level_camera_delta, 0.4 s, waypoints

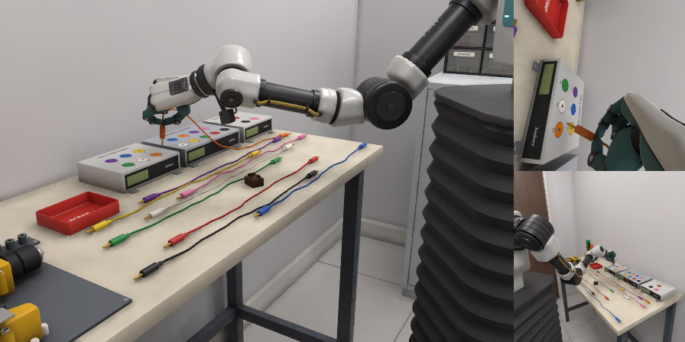R -217 270 1096, -39 69 61, -90 -16 -40, 0, tips 18 34 107, 20 50 108, 6 45 63, -10 42 56, -22 42 51. Base. Camera 390, 0 33 94, 100 1 0

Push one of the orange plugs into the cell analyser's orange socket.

R547549479450518489500t500507495i502491493m500500500r500500500l500500500 B500500500
